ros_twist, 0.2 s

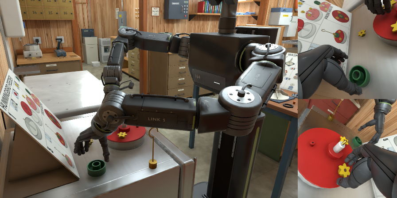R 512 -94 57, 3 1 -100, 46 89 2, 42, tips 12 12 105, 17 66 106, 3 67 106, -11 66 102, -23 66 91. L 634 84 61, 0 0 -100, -50 86 0, 74, tips 12 4 104, 17 -83 106, 3 -83 106, -11 -83 102, -23 -83 88. Base. Camera 757 639 443, -45 -82 -35, -88 48 1

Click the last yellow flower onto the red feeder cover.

right_twist: {linear: {x: 0.001, y: 0.002, z: 0.004}, angular: {x: 0.00, y: 0.00, z: 0.00}}
right_gripper: {position: 0.042}
right_thumb: {thumb_x: 0.000, thumb_y: 0.000, thumb_z: 0.000}
right_index: {index_x: 0.000, index_y: 0.000, index_z: 0.000}
right_middle: {middle_x: 0.000, middle_y: 0.001, middle_z: -0.005}
right_ring: {ring_x: 0.000, ring_y: 0.000, ring_z: 0.000}
right_little: {little_x: 0.000, little_y: 0.000, little_z: 0.000}
left_twist: {linear: {x: 0.000, y: 0.000, z: 0.000}, angular: {x: 0.00, y: 0.00, z: 0.00}}
left_gripper: {position: 0.074}
left_thumb: {thumb_x: 0.000, thumb_y: 0.000, thumb_z: 0.000}
left_index: {index_x: 0.000, index_y: 0.000, index_z: 0.000}
left_middle: {middle_x: 0.000, middle_y: 0.000, middle_z: 0.000}
left_ring: {ring_x: 0.000, ring_y: 0.000, ring_z: 0.000}
left_little: {little_x: 0.000, little_y: 0.000, little_z: 0.000}
cmd_vel: {linear: {x: 0.000, y: 0.000}, angular: {z: 0.00}}
